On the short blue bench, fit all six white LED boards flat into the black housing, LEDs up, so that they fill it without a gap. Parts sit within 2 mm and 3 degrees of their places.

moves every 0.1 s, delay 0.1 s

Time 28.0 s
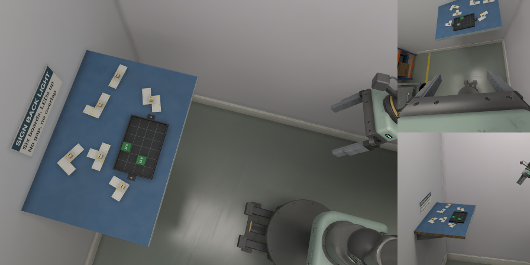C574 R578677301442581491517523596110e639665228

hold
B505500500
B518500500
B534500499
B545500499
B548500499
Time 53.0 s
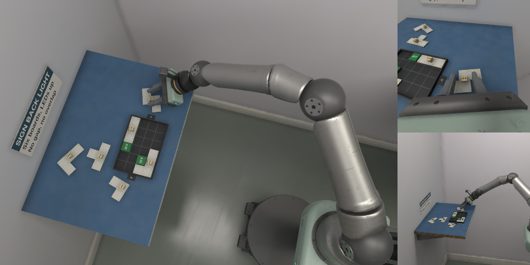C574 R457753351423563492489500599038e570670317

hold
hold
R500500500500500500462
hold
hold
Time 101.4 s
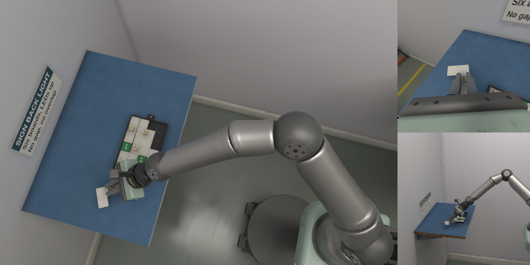C574 R432742273425564485480500598012e550653289

R510498514500518500500
R510500515500519500500
R510500515500519500500
R511500515501518500500e494484465
R511500515501518499500e493486463
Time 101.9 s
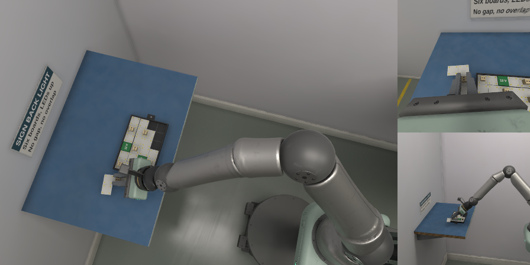C574 R438741282424564511515500599012e549643275

R510500515500519499500e492489464
R511500516500519500500e492492466
R511500515501518500500
R511500514501518500500
R511500514500519500500
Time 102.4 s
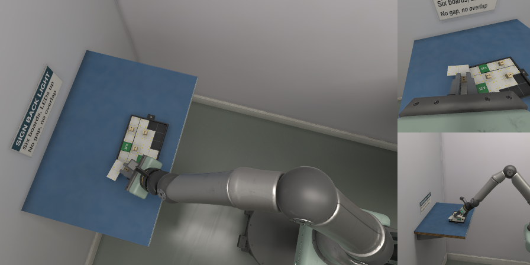C574 R443741290433564537548500588012e546639257

R511500514500519499500
R511500514500518499500
R511501515500518500500
R511501515500519500500
R511500514500519500500
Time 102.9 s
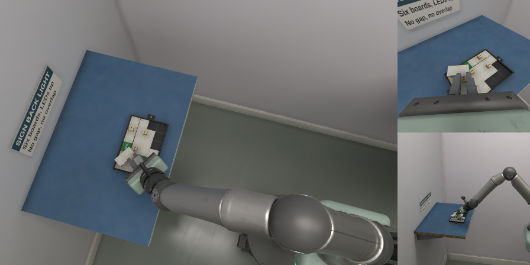C574 R450741299450565558576500565012e542640248

R511500514500519500500
R512501515500519500500
R511501515500518499500
R511500514500518500500
R511500514500518500500
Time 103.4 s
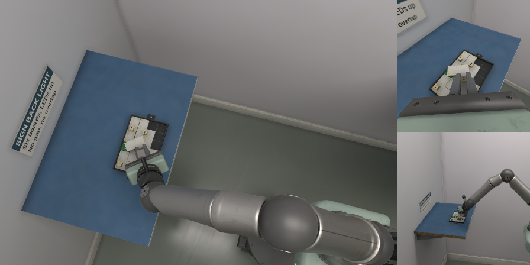C574 R456741307474565572594500534012e538644249

R511499514500518500500
R511500514500519500500
R512500514500519500500
R512500514500518500500
R511500515500518500500
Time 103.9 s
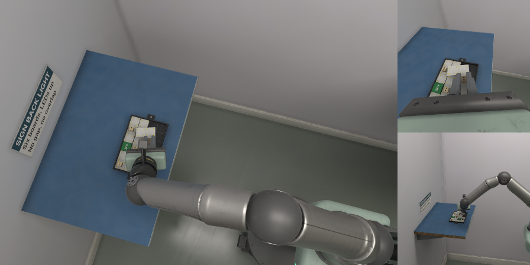C574 R462741315501565576600500499012e533650252

R509501512500516500500
R508503509501513500500
R506506507501509500500
R504510505500505499500
R501512503500503500500
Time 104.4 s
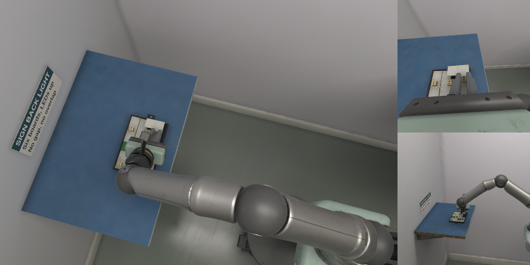C574 R466744319518565574597499477012e529657255

R500514500500501500500
R500511500
R500507500
hold
hold
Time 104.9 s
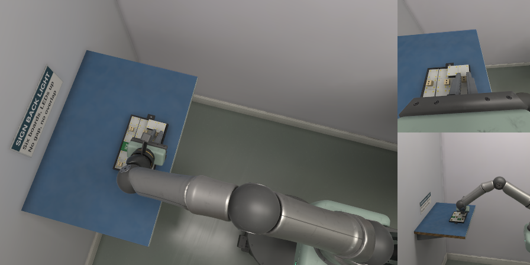C574 R466749320519565574597499476012e527660256

hold
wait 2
R500501500
R500502500
R500503500
R500504500
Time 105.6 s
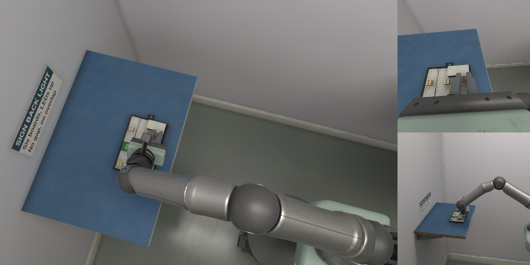C574 R466750320518565574597499476012e527660256

R500505500
R500505500
R500504500
hold
R500501500
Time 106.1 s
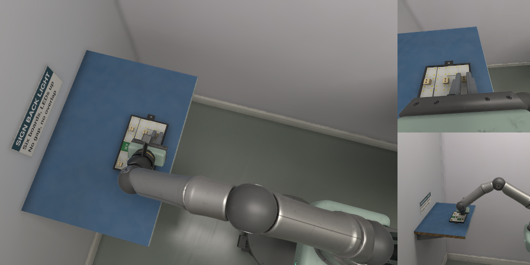C574 R466752320518565574597499476012e526661256

hold
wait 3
R500500500500500500511
hold
hold
hold
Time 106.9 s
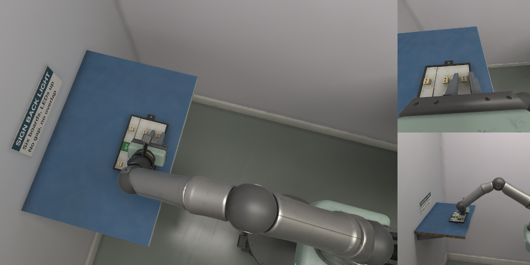C574 R466752320518565574597499476023e526661256

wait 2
R500493500
R500484498
R498475488
R494469477500500500540
R492468469500500500540
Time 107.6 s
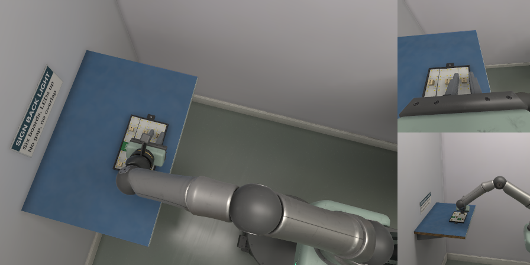C574 R465744316518565574597500476023e529656253

R491470465500500500540
R490473463500500500524
R490477463
R492484471
R495491482
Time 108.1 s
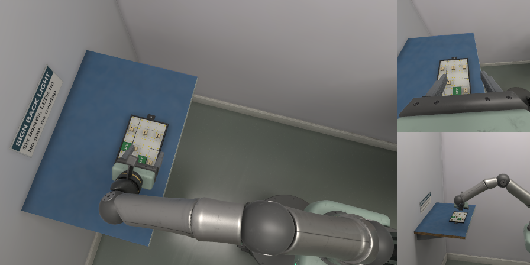C574 R460729296518565574597500477080e531651245

R498496491
hold
hold
hold
hold
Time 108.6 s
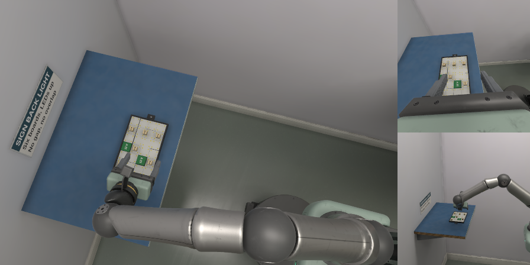C574 R460727293518565574597500477080e531651244

hold
hold
hold
hold
hold
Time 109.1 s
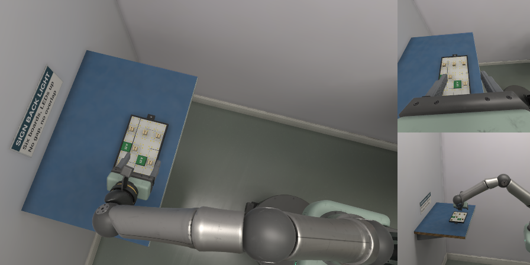C574 R460727293518565574597500476080e531651244

done
